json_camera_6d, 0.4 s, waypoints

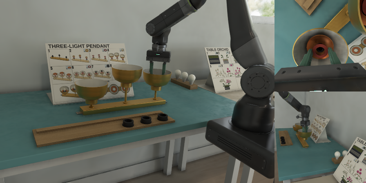R 97 -77 1216, -5 96 29, -98 -11 18, 46. Base. Camera 416, 6 -96 -29
{"arm": {"position": [0.097, -0.077, 1.216], "rotation": [-0.209, 0.275, -0.939, -0.976, -0.111, 0.185], "gripper": 0.046}, "base": [0.000, 0.000, 0.000]}

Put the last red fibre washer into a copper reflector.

{"arm": {"position": [0.096, -0.071, 1.217], "rotation": [-0.209, 0.275, -0.938, -0.976, -0.111, 0.185], "gripper": 0.043}, "base": [0.000, 0.000, 0.000]}
